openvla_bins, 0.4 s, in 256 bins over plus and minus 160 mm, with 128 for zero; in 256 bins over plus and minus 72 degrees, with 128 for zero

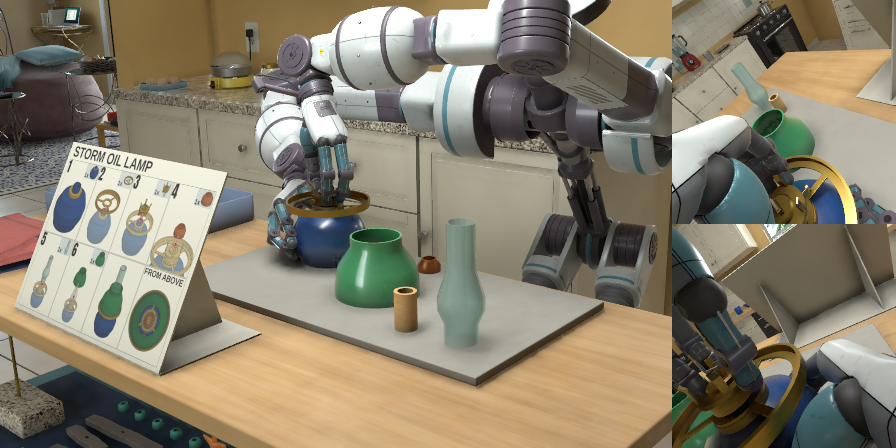R -28 23 1722, 60 59 -54, -76 21 -62, 119, tips 21 -21 148, 30 134 152, 6 124 156. L -20 -64 1686, 3 96 28, -42 -24 88, 50, tips 22 -24 153, 34 -92 155, 9 -95 155. Camera 1418, -4 -96 -28

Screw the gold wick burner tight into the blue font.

128 128 128 128 128 128 244 128 128 128 128 128 128 128 128 128 129 127 129 131 213 152 74 128 128 128 128 128 128 128 128 128
